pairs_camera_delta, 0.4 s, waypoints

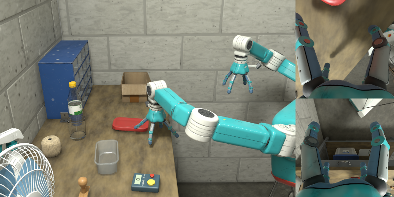R 433 -56 1480, 1 91 42, -71 30 -64, 126, tips 0 -73 123, 72 0 123, 0 72 123, -72 0 123. L 35 154 1343, -1 90 44, 36 -41 84, 124, tips 0 69 123, 95 0 110, 0 -69 123, -97 0 108. Camera 744, -1 -91 -43

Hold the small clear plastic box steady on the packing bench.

R: position x=+0 y=+0 z=+0 | L: position x=-42 y=-49 z=+63 rotation rx=+1.6 ry=-13.9 rz=-1.7 grip=-17 thumb thumb_x=+0 thumb_y=-3 thumb_z=+1 index index_x=+1 index_y=+0 index_z=-1 middle middle_x=+0 middle_y=+6 middle_z=+1 ring ring_x=+1 ring_y=+0 ring_z=+0
